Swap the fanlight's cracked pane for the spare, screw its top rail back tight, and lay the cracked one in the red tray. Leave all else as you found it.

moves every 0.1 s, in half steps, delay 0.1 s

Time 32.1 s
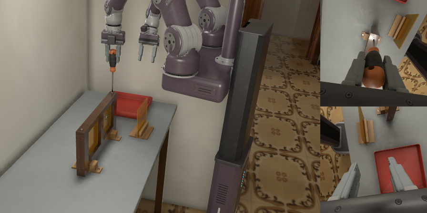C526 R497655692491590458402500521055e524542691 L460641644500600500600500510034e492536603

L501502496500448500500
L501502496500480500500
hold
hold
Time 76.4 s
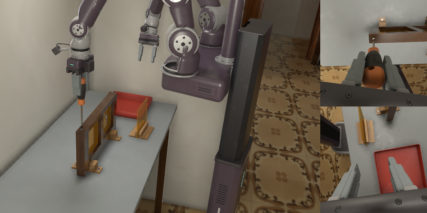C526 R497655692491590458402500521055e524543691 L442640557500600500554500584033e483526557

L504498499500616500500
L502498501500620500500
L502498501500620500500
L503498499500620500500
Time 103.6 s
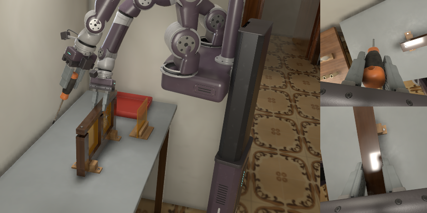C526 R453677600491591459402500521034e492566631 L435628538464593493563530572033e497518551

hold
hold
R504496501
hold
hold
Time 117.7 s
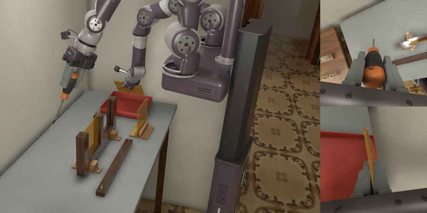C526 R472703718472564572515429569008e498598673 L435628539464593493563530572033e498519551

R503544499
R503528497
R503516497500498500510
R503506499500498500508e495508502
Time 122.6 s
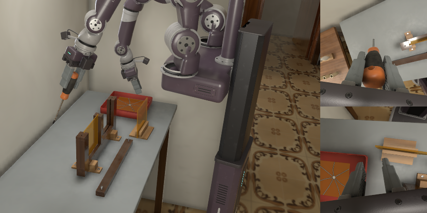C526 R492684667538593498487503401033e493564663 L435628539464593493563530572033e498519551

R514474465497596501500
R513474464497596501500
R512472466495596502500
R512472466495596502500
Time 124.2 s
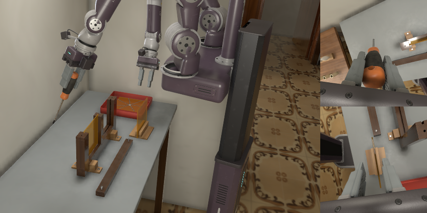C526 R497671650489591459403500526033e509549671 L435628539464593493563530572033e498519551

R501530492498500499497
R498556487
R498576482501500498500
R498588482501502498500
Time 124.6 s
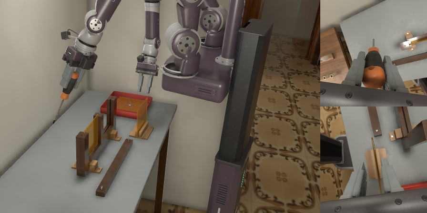C526 R497682647490590458403502526030e505560671 L435628539464593493563530572033e498519551

R498590487
R503582492500500500500
R503568497500500500497
R502546501
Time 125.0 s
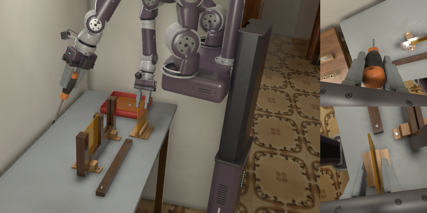C526 R496699645491590458404503526027e502578670 L435628539464593493563530572033e498519551

R502524501
R502510501
R502502501
hold
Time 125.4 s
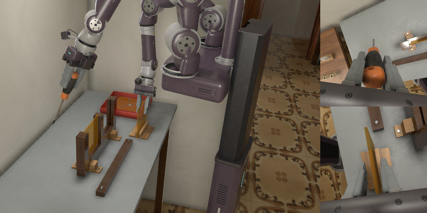C526 R496703645491590458404503527027e502581670 L435628539464593493563530572033e498519551

R502498501502500501473
hold
hold
hold
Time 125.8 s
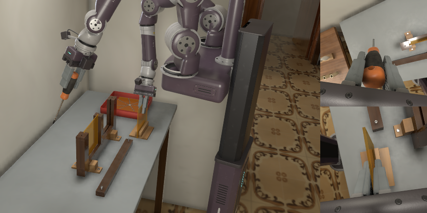C526 R496702645491591459404502527008e502581670 L435628539464593493563530572033e498519551

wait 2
R502490501
R500480500
R498460499
R497442497
R488422492497500503500
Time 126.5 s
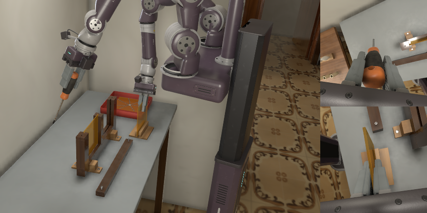C526 R495695645491591459404502527008e502574669 L435628539464593493563530572033e498519551

R476408483
R459406471497498503500
R444410459496496505500
R433416449494496504500
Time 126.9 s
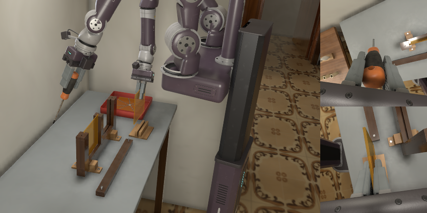C526 R489679641489590458403501526008e502556662 L436628539464593493563530572033e498519551

R426422444495494502500
R422428443497494501500
R422432443500494500500
R424432444502496501500
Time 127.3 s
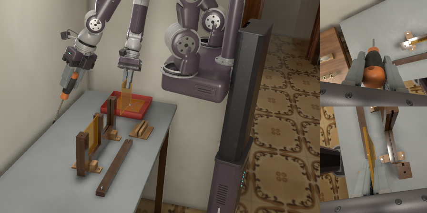C526 R473663629490589456403500522008e500545651 L435628538464593493563530572033e498519551

R427434449502498501500
R439450457504500501500
R454466467
R473488480502502501500
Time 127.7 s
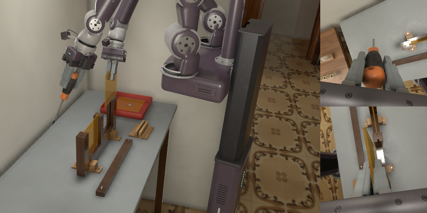C526 R459652619491590458402500520008e500541643 L435628538464593493563530572033e498519551

R487504493
R498512499
R504510501
hold
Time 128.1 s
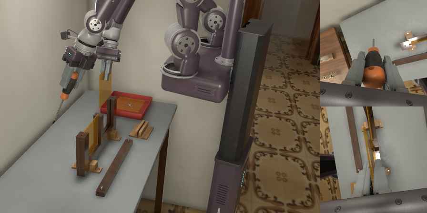C526 R456653617491591459402500521008e499543642 L435628539464593493563530572033e498519551

hold
hold
R501500503
R501504503
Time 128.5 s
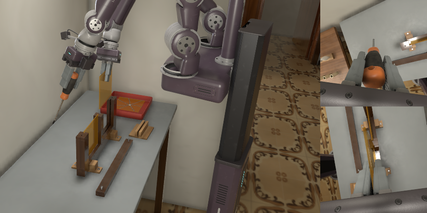C526 R456654617491591459402500521008e499543642 L435628538464593493563530572033e498519551

R504510501
R504514501
R504512501
R504508501
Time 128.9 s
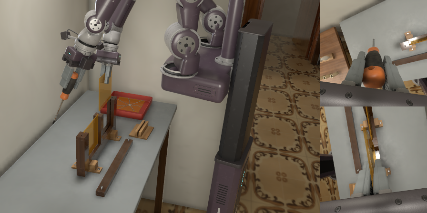C526 R456657617491591459402500521008e497545642 L435628538464593493563530572033e498519551

hold
hold
hold
R506498502
R506500500
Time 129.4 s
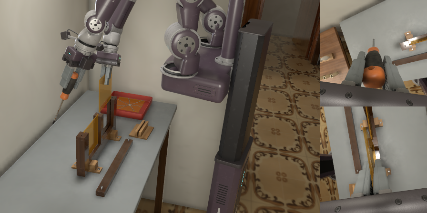C526 R456657617491591459402500521008e497546642 L435628538464593493563530572033e498519551

hold
hold
R501500503
R501504503
R504508501
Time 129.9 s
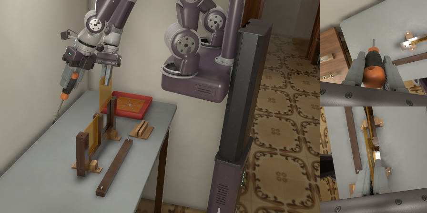C526 R456658617491591459402500521008e497546642 L435628538464593493563530572033e498519551

R504508501
R504504501
hold
hold
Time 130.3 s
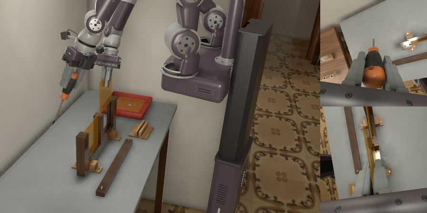C526 R456660617491591459402500521008e496548642 L435628538464593493563530572033e498519551

hold
R502510501
R502526501
R504548501
R506566502
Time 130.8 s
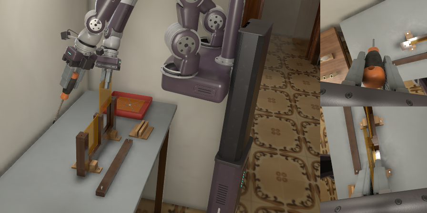C526 R456664617491591459402500521008e494552642 L435628538464593493563530572033e498519551

R504576501
R503578503
R503578503
R506572502
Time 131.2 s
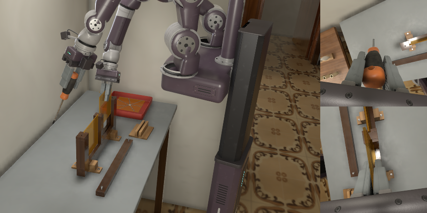C526 R456680617491591458402500521008e490567642 L435628538464593493563530572033e498519551

R506560502
R504544501
R504526501
R504512501
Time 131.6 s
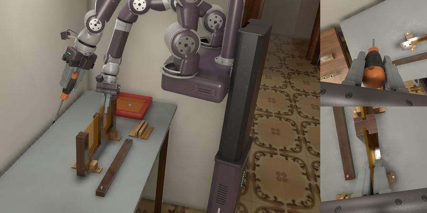C526 R456693617491591458402500521008e488576642 L435628538464593493563530572033e498519551

hold
R504500501
hold
hold
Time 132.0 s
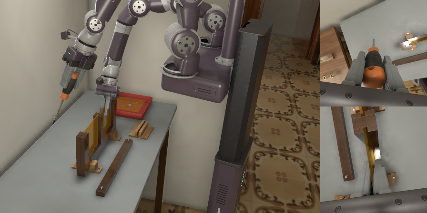C526 R456693617491591459402500521008e488577642 L435628538464593493563530572033e498519551

R504502501501500498518
hold
hold
hold
R502490501
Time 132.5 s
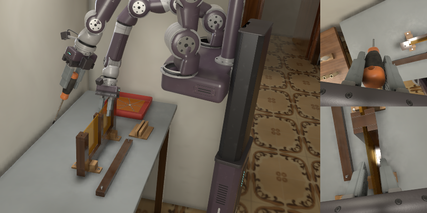C526 R456694617492591459402501521026e488577642 L435628538464593493563530572033e498519551

R502482501
R504466499
R505450498
R510444489500500500504
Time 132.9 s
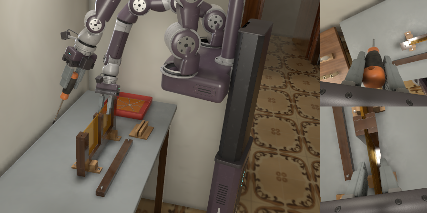C526 R456687617491591459402500521026e489571642 L435628538464593493563530572033e498519551

R519452475
R535472455500500500506
R546496436
R557514422498500499507
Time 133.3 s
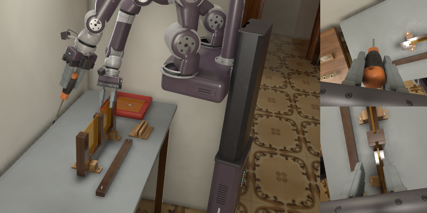C526 R461681610491591459402500521036e492564635 L435628538464593493563530572033e498519551

R564528414498498499500e515520433
R558538419498498499508e511530432
R552552431e515546439 Le496498501
R539562450497500501505e514560454 Le496498501
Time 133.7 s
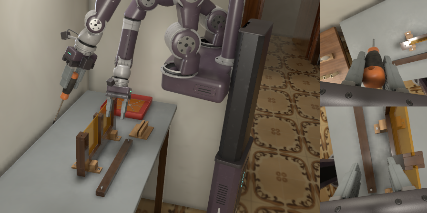C526 R472688593492591459402500521051e495570621 L435628538464593493563530572033e498519551

R526568469
R516562484
R508544494
R503524499
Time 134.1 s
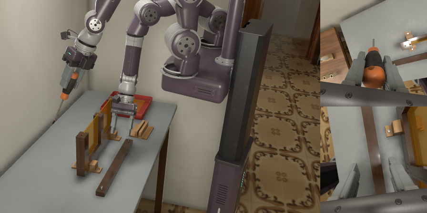C526 R477701586492591458402500521056e496582617 L435628538464593493563530572033e498518551

R503510499
R502502501500500500503
R502498501
hold
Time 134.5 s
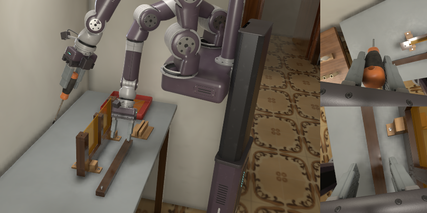C526 R477703586492590458402500521059e496584617 L435628538464593493563530572033e498518551

hold
hold
R500514494
R498532487500500500494
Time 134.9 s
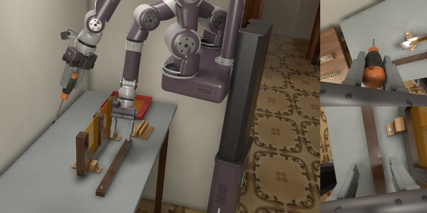C526 R477704586492590458402500521059e496585616 L435628538464593493563530572033e498518551

R498554476
R495572466
R495574466
R497564471
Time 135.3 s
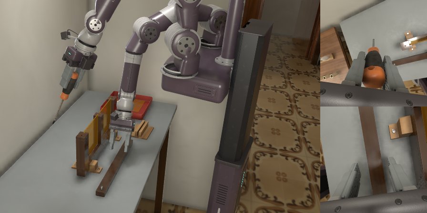C526 R475718579492591459402501521053e497599612 L435628538464593493563530572033e498518551

R497550478
R498538482
R498526489
R500516494
